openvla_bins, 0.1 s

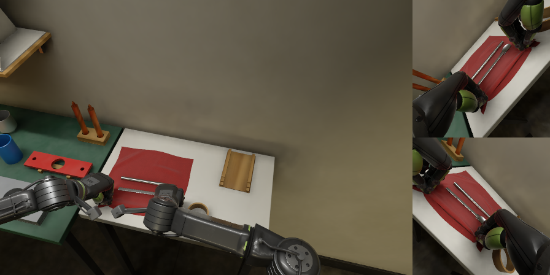R -122 212 858, -3 64 77, -1 -77 64, 0, tips 14 44 124, 22 51 126, 3 49 126, -13 47 122, -28 49 109. L -297 190 878, -3 63 78, -48 67 -56, 0, tips 13 -44 123, 21 -45 124, 4 -48 125, -13 -47 121, -28 -49 109. Base. Camera 1666, 3 -65 -76

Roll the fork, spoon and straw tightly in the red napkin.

128 128 128 128 128 128 0 128 128 128 128 128 128 128 128 128 128 128 128 128 128 128 128 127 127 128 128 128 0 128 128 128 128 128 128 128 128 128 128 128 128 128 128 128 128 128 128
